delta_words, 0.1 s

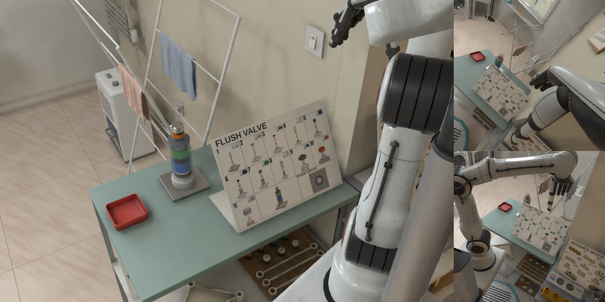R 318 477 979, 0 100 0, -68 0 73, 136, tips 21 -16 175, 30 148 177, 6 149 178, -18 150 173, -40 147 146. Base. Camera 1035, -2 62 78, 100 3 0

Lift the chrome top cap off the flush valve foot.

R near 1 tipaway 0t500500500 B534504485
